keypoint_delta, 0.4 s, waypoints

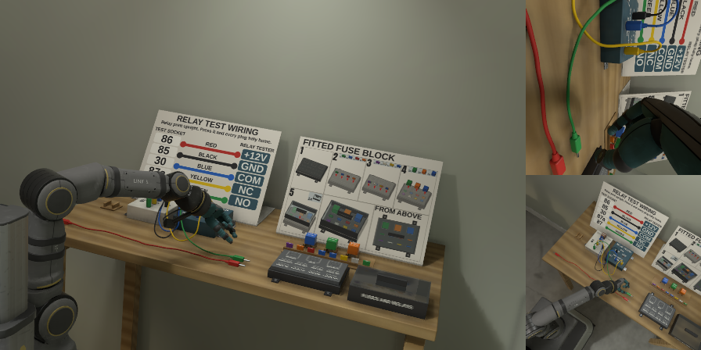R -14 580 1435, 70 70 -18, 25 0 97, 15, tips 13 20 105, 13 58 105, 6 37 62. Base. Camera 640, 3 27 96, 99 -11 0

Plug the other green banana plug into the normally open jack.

R512528497497500496499500486t500500500m500500500 B500500500
